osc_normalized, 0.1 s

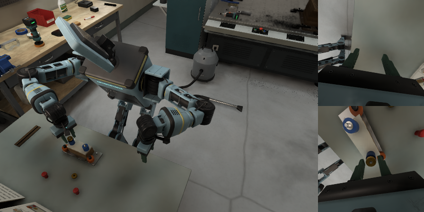R 499 -64 119, -1 0 -100, 96 -28 -1, 37. L 445 373 168, 0 0 -100, 100 -1 0, 65. Base. Camera 894 610 994, -65 -27 -71, -39 92 1

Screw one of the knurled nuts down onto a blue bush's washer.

[0.000, 0.000, 0.000, -0.001, 0.003, 0.318, 0.33, 0.000, 0.000, 0.000, 0.000, 0.000, 0.000, -0.18, 0.000, 0.000, 0.000]
